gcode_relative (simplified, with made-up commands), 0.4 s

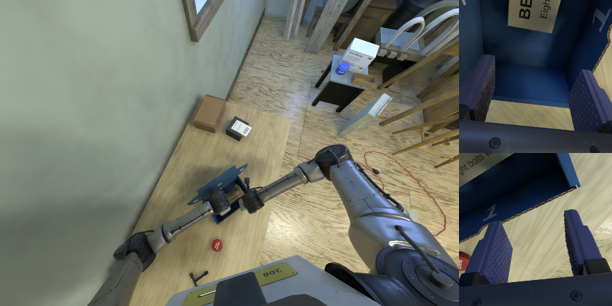R 233 -115 127, 0 0 -100, 3 -100 0, 52. L 263 15 124, 0 -1 -100, -94 -33 0, 72. Base. Camera 214 -14 945, 35 -9 -93, -25 -97 0

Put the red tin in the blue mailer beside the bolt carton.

T1 G91 G1 X-79.8 Y93.2 Z-8.8 A-0.1 B0.0 C-13.4 S66.4
T2 G91 G1 X-52.8 Y100.9 Z7.4
